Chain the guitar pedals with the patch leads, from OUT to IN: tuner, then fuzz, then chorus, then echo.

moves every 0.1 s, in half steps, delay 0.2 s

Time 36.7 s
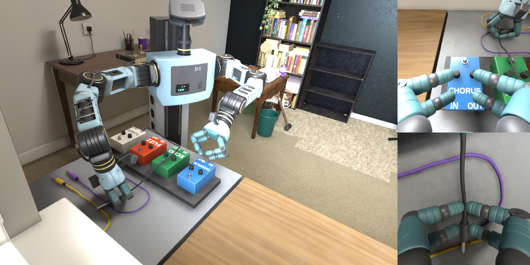C530 R445645390521598504562490422000t519493610i519509610m481513608r481488608e406584460 L505620414454560435419500558023t519520609i519480609m481480609r481520609e561591520

R501446504
R501456504t500513489i500481482
Rm500480482
hold
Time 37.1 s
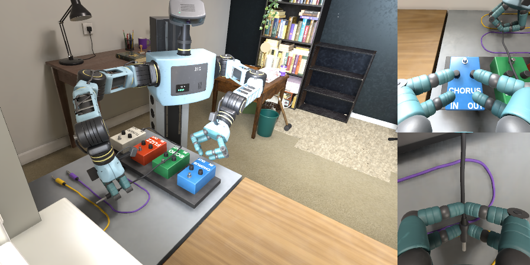C530 R445637390521598504562490422000t519495608i519506608m481512608r481489608e406581460 L505620414454560435419500558023t519520609i519480609m481480609r481520609e561591520

Rt500513488
hold
hold
hold
hold
R499496504
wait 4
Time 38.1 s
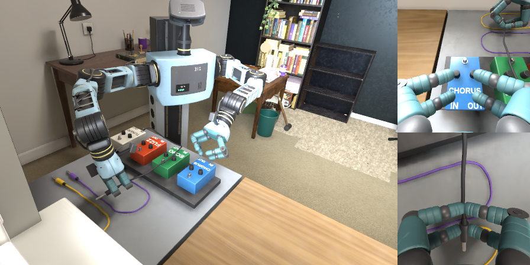C530 R445636390521598504562490422000t519495608i519506608m481512608r481489608e406581460 L505620414454560435419500558023t519520609i519480609m481480609r481520609e561591520

R504468511496500501500
R509438523489500504500e476474517
R520402546474498506500e442464538
R530384566459498511500
R540376587444496514500
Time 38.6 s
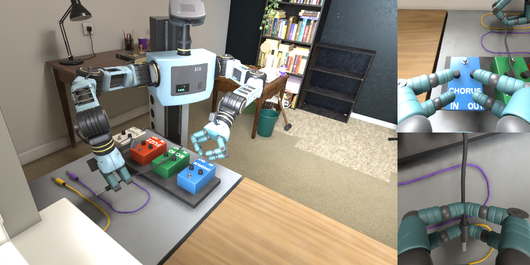C530 R446629392519598499562487422000t519495608i519506608m481512608r481489608e402578462 L505620414453560435419500558023t519520609i519480609m481480609r481520609e561591520

R547380601435496514500
R556396617436496510500
R561414629445494506500
R565436638463492502500
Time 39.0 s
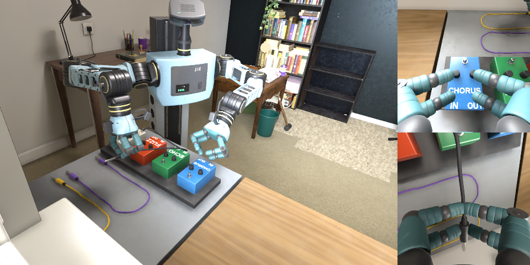C530 R453609408512593465565466432000t519496608i519506607m481512608r481489608e389577472 L505620414453560435419500558023t519520609i519480609m481480609r481520609e561591520

R568456644482488498500
R569476647497486495500e499484506
R571490649508484494500e508474502
R571508647516484493500
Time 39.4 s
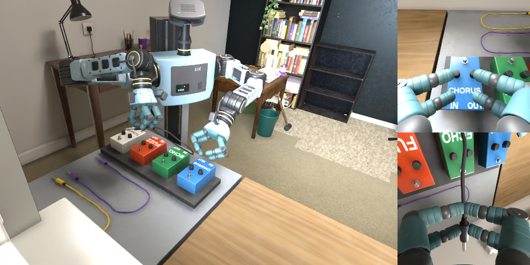C530 R464602429515588455569458441000t519495608i519505607m481512608r481489608e386577475 L505620414453560435419500558023t519520609i519480609m481480609r481520609e561591520

R569522647526484496500
R567544638540484503500
R563564631551484511500
R558588616551486518500e566464464
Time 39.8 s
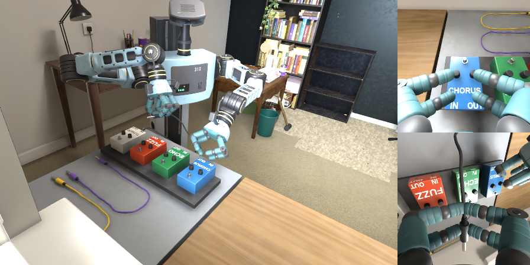C530 R474605449520591465572462442000t519495608i519505607m481512608r481489608e389572474 L505620414454560435419500558023t519520609i519480609m481480609r481520609e561591520

R551610602545486518500e570474462
R540626585533490516500
R529636570520490511500
R515626544511494507500
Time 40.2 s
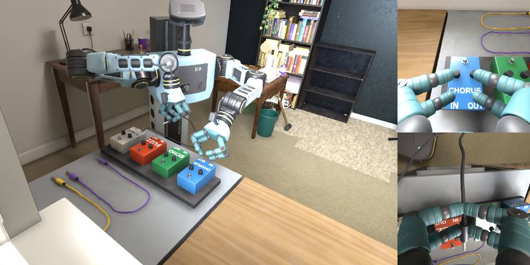C530 R482621465513599488579483441000t519495608i519505607m481512608r481489608e399567468 L505620414454560435419500558023t519520609i519480609m481480609r481520609e561591520

R502608519
R497572505
hold
R498514502
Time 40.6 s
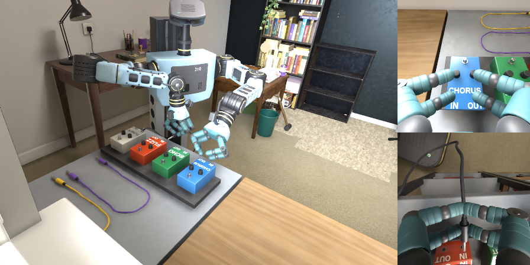C530 R483638470510599493580488442000t519495608i519505607m481512608r481489608e403571464 L505620414454560435419500558023t519520609i519480609m481480609r481520609e561591520

hold
hold
hold
hold
R494498492500498500500 L499512504
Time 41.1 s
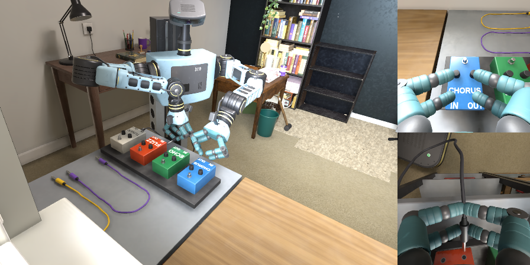C530 R483640470510599494581488442000t519495608i519505607m481512608r481489608e403572464 L505620414454560435419500558023t519520609i519480609m481480609r481520609e561591520

R485498484502496498500 L499524504498500500500
R482498480e475510511 L499534504
R482498480 L499538504
R482500478500498500500 L501538504
R481502475 L501536504
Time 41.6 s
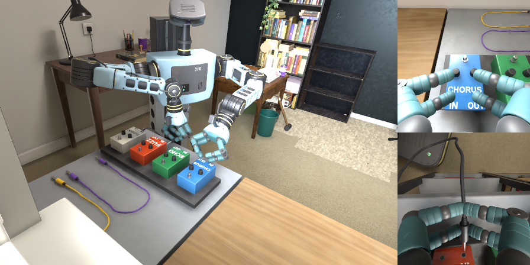C530 R481640468511599495581488443000t519495608i519505607m481512608r481489608e399574465 L504624414454560435419500558023t519520609i519480609m481480609r481520609e561593520

R478502470 L501528504
R475500468
R472502461
R471504457
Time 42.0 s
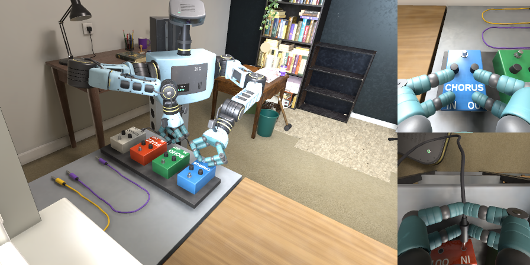C530 R477640463511599495582488444000t519495608i519505607m481512608r481489608e396576467 L504627414454559434419501558023t519520609i519480609m481480609r481519608e561594520

R475504464 Lr500501502
R481502473
hold
Lr500502503
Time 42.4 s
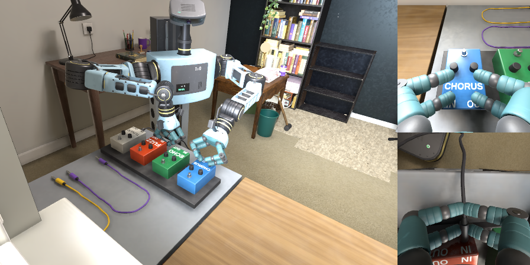C530 R475640460511599495582488444000t519495608i519505607m481512608r481489608e393578468 L505627415454559434419501558023t519520609i519480609m481481608r481518608e561594520

Lm500500502r500503503
hold
Lm500499502r500503504
R499500494 L500520498r500504504
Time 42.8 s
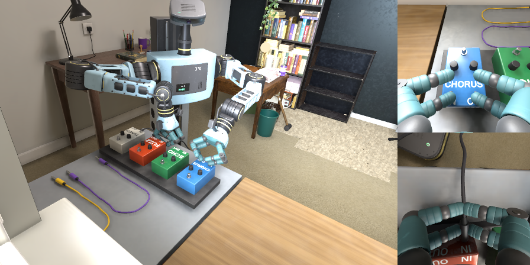C530 R474641459510599494582488444000t519495608i519505607m481512608r481489608e393578468 L504627415454559434419501558023t519520609i519480609m481481608r481518608e561594520

R504500501 L500518498
R507498506 L502510498m500498502
R508498508 L502504498
R508496508 L502502498m500498503r500505505
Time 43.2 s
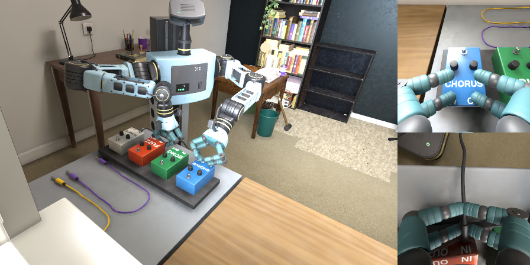C530 R474641459510599494582488444000t519495608i519505607m481512608r481489608e393578468 L504627415454560435419501558023t519520609i519480609m481481608r481518608e561594520

hold
L500502500m500497503
Lm500497502
hold
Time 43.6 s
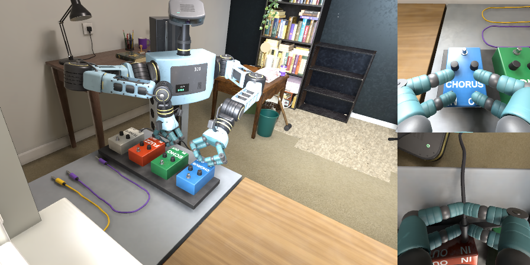C530 R474640459511599495582488443000t519495608i519505607m481512608r481489608e393578468 L504627414454560435419500558023t519520609i519480609m481481610r481519609e562594520

Lr500504503
Ri500483484 L502500502m500498501
R505498505t500507492i500488489m500485487r500515487 L502482502
Rt500496498i500501498m500496496r500503496 L502456502m500498500
R505496505t500487501i500513502m500506501r500493501 L501426504m500500499r500502501
R505494505t500487501i500515503m500508501r500492501 L501410504m500501499r500498498
